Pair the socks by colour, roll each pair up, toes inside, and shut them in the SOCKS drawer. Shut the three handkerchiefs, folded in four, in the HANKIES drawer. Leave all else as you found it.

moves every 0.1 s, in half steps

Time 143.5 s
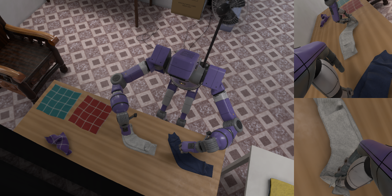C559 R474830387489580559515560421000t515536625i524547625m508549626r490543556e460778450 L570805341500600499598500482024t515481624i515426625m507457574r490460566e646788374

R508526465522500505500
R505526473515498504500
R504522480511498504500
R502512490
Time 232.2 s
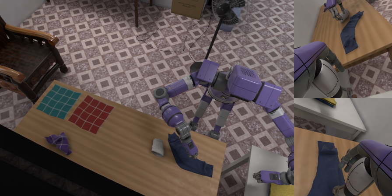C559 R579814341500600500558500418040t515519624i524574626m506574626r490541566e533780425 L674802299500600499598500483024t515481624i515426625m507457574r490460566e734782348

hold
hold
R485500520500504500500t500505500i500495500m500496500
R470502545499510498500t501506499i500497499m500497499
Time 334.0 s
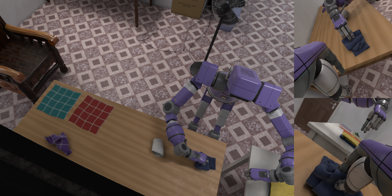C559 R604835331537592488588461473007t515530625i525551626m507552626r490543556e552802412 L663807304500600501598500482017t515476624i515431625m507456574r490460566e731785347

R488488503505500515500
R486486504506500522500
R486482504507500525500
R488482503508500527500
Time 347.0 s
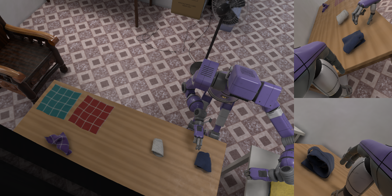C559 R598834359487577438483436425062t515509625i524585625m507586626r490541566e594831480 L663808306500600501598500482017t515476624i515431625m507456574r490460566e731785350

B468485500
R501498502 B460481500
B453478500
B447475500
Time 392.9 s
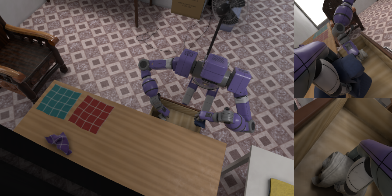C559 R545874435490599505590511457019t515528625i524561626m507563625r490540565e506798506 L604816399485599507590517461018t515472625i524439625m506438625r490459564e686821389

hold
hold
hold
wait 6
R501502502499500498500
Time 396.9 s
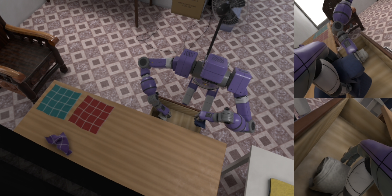C559 R545868435499600500591501458075t515502624i524592625m506592625r490540566e506794509 L604816399485599507590517461018t515472625i524439625m506438625r490459564e686821389

R498428501
R496414502
R495404503
R491400504
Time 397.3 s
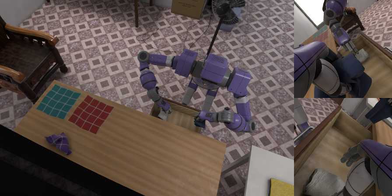C559 R544848436498600500591502458075t515502624i524592625m506592625r490540566e504783511 L604816399485599507590517461018t515472625i524439625m506438625r490459564e686821389

R486406507501502497500
R477412513499512498500
R469424519499524498500
R462436527499528498500
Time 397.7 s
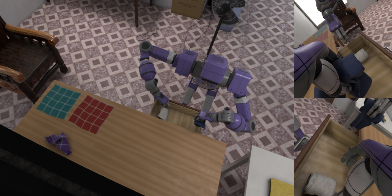C559 R539830439499600500585500447075t515502624i524592625m506592625r490540566e506765518 L604816399485599507590517461018t515472625i524439625m506438625r490459564e686821389

R457448530499526498500e539412550
R460462528499522498500
R468474522502516499500
R483490510502508499500
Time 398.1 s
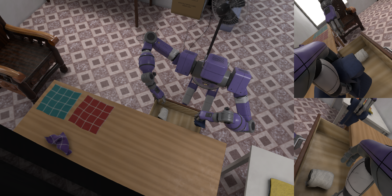C559 R531822445500600500576500435075t515502624i524592625m506592625r490540566e514750527 L604816399485599507590517461018t515472625i524439625m506438625r490459564e686821389

R495498503
R500500500
hold
hold
L499506507498500496500
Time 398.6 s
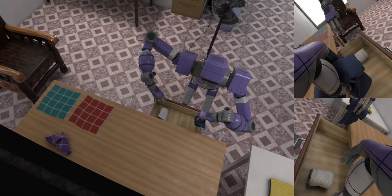C559 R531822445500600500576500435075t515502624i524592625m506592625r490540566e514750527 L604816399485599507591517461018t515472625i524439625m506438625r490459564e686821389

L497514512496500491500
L494522520493502486500
L494528525491502482500
L493534528491502480500
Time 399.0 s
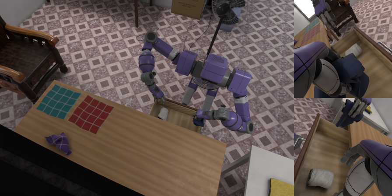C559 R531822445500600500576500435075t515502624i524592625m506592625r490540566e514750527 L603822404497600501591504459018t515472625i524439625m506438625r490459564e683821387

L493538528490504478500
L491540522489504477500
L490542516490502478500e472494489
L492546511492500484500e490490489
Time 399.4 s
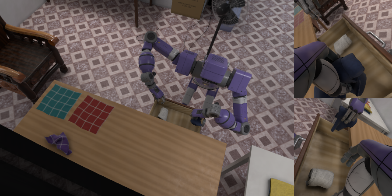C559 R531822445500600500576500435075t515502624i524592625m506592625r490540566e514750527 L602831408513599494589485458018t515472625i524439625m506438625r490459564e676820385

L496546506495500489500
L497548504496500491500
L495550504496500491500
L495548504496500491500
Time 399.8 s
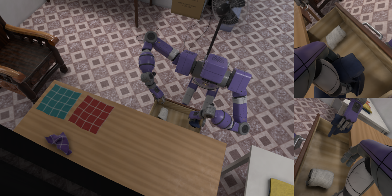C559 R531822445500600500576500435075t515502624i524592625m506592625r490540566e514750527 L601842409521597490588477459018t515471625i524439625m506438625r490459564e675822386

L493548503497500493500
L491544504497500495500
L487542506498500496500
L478540510
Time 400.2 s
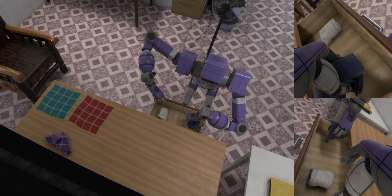C559 R531822445500600500576500435075t515502624i524592625m506592625r490540566e514750527 L599852410525596489587473459018t515471625i524439625m506438625r490459564e674825389

L473538513
L471534514502500508500
L469532515505500515500
L469528515509500520500
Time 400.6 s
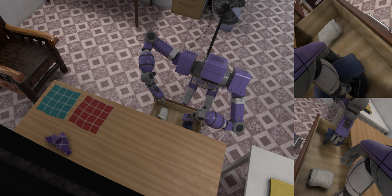C559 R531822445500600500576500435075t515502624i524592625m506592625r490540566e514750527 L592859413518598492589480458018t515471625i524439625m506438625r490459564e672829393

L468526516511500523500
L469526515511500523500
L471526514509500524500
L473524513510500526500
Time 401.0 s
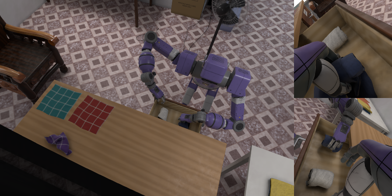C559 R531822445500600500576500435075t515502624i524592625m506592625r490540566e514750527 L584865417500600500590500457017t515471625i524439625m506438625r490459564e676834398

L475522512513500527500
L478520510512500525500
L482516509511500523500
L487512506509500518500
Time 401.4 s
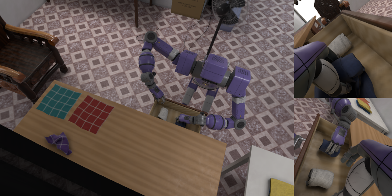C559 R531822445500600500576500435075t515502624i524592625m506592625r490540566e514750527 L579869419482598509589520458017t515471625i524439625m506438625r490459564e680837404

L491508504504500513500
hold
L498502501501500502500
hold
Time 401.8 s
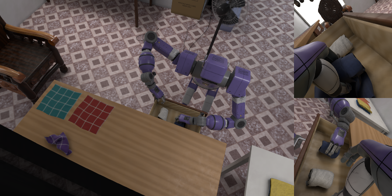C559 R531822445500600500576500435075t515502624i524592625m506592625r490540566e514750527 L578870420478597510588524458017t515471625i524439625m506438625r490459564e682837405

hold
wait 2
L500502500501500502500
L500506500503500505500
L500510500504500509500
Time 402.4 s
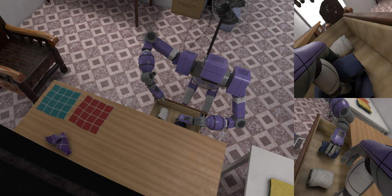C559 R531822445500600500576500435075t515502624i524592625m506592625r490540566e514750527 L578870420476596511587527459017t515471625i524439625m506438625r490459564e682837406

L501510502504498509500
L500510500503498507500
L498510501503500507500
L498510501504500509500
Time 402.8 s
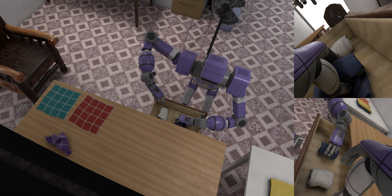C559 R531822445500600500576500435075t515502624i524592625m506592625r490540566e514750527 L577872420470594514585534460017t515471625i524439625m506439625r490459564e685838407

L501512502504500509500
L501508502503500507500
L500498500498500496500
hold
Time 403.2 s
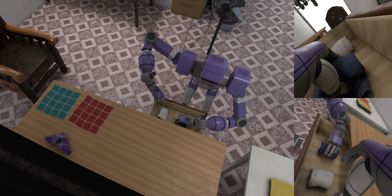C559 R531822445500600500576500435075t515502624i524592625m506592625r490540566e514750527 L577873420468594514585535460016t515470625i524439625m506439625r490459564e686838408

hold
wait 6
Lt500499500i500500501m501500500r500501501
L500500500501500497500t500509501i501489502m501489502
L500498500t500524501i501474502m500474502r500500501
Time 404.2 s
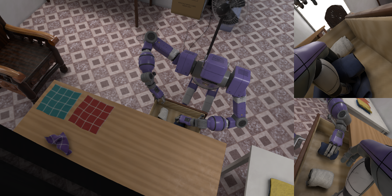C559 R531822445500600500576500435075t515502624i524592625m506592625r490540566e514750527 L577873420469594515585534461027t514475625i524432627m507432627r490460565e685838408

L500498500499502498500t500531499i499471499m500473500r500500501
L500500500t501529498i499477498m500477498
L502504499499500498500t501526497
L502506499t501522496i500495499
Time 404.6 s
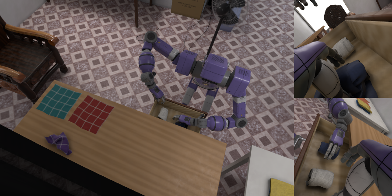C559 R531822445500600500576500435075t515502624i524592625m506592625r490540566e514750527 L577871420470594514585533460079t514498625i524404626m507404625r490460566e684838407

L502508499499500498500t501519496
L502508499499500498500t501516496
L502508499499500498500t501513497
Lt502509498
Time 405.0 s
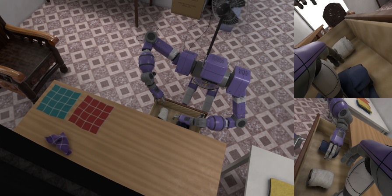C559 R531822445500600500576500435075t515502624i524592625m506592625r490540566e514750527 L577871420472595513586531459092t515510623i524403625m507403625r490460566e684838407

L503506501501500497500t501506499
Lt501503499
Lt501501500
L502504499500500500500t502499500
L502502499t502497501
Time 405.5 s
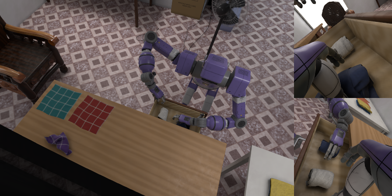C559 R531822445500600500576500435075t515502624i524592625m506592625r490540566e514750527 L577871420474596513587529459093t515511623i524403625m507403625r490460566e683838406

L500502500500500500500t502496501
L501500502t501495501
L499500503499500498500t501494501
L498500501t500495501
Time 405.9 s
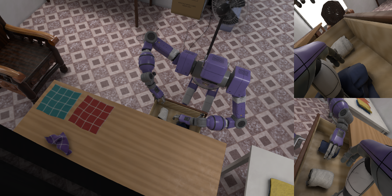C559 R531822445500600500576500435075t515502624i524592625m506592625r490540566e514750527 L578871420475596512587528459088t516506624i524403625m507403625r490460566e683838406

L499498498t500496501
Lt499498500
L500498500t499499500
L500498500499500498500t499500500
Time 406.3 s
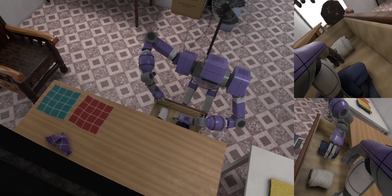C559 R531822445500600500576500435075t515502624i524592625m506592625r490540566e514750527 L577871420475596512587528459085t516503624i524403625m507403625r490460566e683838406

hold
hold
hold
L498484501498500496500
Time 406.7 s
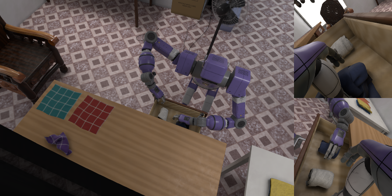C559 R531822445500600500576500435075t515502624i524592625m506592625r490540566e514750527 L578870420476596512587527459085t515503624i524403625m507403625r490460566e682838406

L498466501497500493500
L500446500495500489500
L502430499493500486500
L506416495494500487500
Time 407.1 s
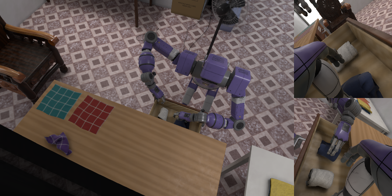C559 R531822445500600500576500435075t515502624i524592625m506592625r490540566e514750527 L578857420484598507589517458085t515503624i524403625m507403625r490460566e677836401

L511410490496500491500
L516408483
L524412475
L529428468500498496500
